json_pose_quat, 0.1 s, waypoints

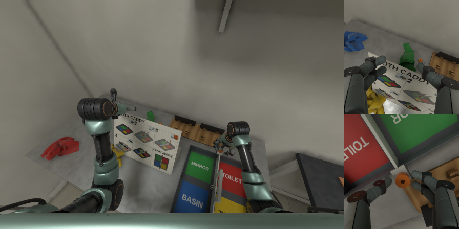R 431 -304 880, 0 0 -100, 74 67 0, 38, tips 0 -28 145, 12 27 147, -12 27 147. L 545 238 1127, 69 0 -72, 0 -100 0, 59, tips 0 39 146, 12 -38 147, -12 -38 147. Base. Head 0 49. Camera 131 -1 1555, 66 0 -75, 0 -100 0
{"right": {"position": [0.431, -0.304, 0.880], "rotation": [0.002, 0.406, 0.914, 0.002], "gripper": 0.038, "thumb": [0.000, -0.028, 0.145], "index": [0.012, 0.027, 0.147], "middle": [-0.012, 0.027, 0.147]}, "left": {"position": [0.545, 0.238, 1.127], "rotation": [0.000, -0.928, 0.001, -0.373], "gripper": 0.059, "thumb": [0.000, 0.039, 0.146], "index": [0.012, -0.038, 0.147], "middle": [-0.012, -0.038, 0.147]}, "base": [0.000, 0.000, 0.000], "head": [0.000, 0.849]}

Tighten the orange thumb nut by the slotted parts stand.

{"right": {"position": [0.432, -0.303, 0.880], "rotation": [0.002, 0.085, 0.996, 0.001], "gripper": 0.039}, "left": {"position": [0.545, 0.237, 1.127], "rotation": [0.000, -0.929, 0.001, -0.371], "gripper": 0.060, "thumb": [0.000, 0.038, 0.146]}, "base": [0.000, -0.001, 0.000], "head": [-0.011, 0.855]}
